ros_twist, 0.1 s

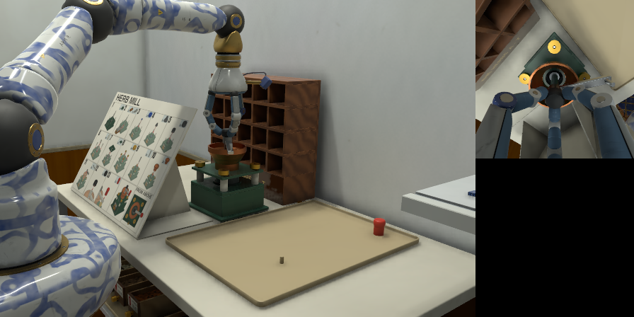R 589 205 1019, 0 -1 -100, -95 -31 0, 24, tips 0 -20 146, 17 11 146, -17 10 146. Base. Camera -52 -717 1219, 57 79 -23, 81 -59 1

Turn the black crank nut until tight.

twist: {linear: {x: 0.000, y: 0.000, z: 0.006}, angular: {x: 0.00, y: 0.00, z: 1.20}}
gripper: {position: 0.024}
thumb: {thumb_x: 0.000, thumb_y: -0.027, thumb_z: 0.006}
index: {index_x: 0.035, index_y: 0.016, index_z: 0.010}
middle: {middle_x: -0.030, middle_y: 0.024, middle_z: 0.012}
cmd_vel: {linear: {x: 0.000, y: 0.000}, angular: {z: 0.00}}
